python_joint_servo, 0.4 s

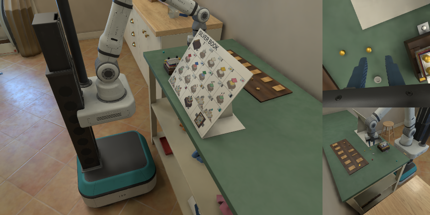R joints 2 16 105 -9 61 110, 535 -46 922, -4 -14 -99, -96 29 0, 30. Torso joints 359. Base. Camera 12 -1033 1506, 23 73 -64, 95 -31 -1
arm.servo_j([0.032, 0.281, 1.834, -0.157, 1.067, 1.916])
arm.gripper.move(0.030)
torso.move(0.359)
base.move(0.000, 0.000, 0.000)

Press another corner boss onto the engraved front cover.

arm.servo_j([0.063, 0.332, 1.836, -0.132, 1.003, 1.924])
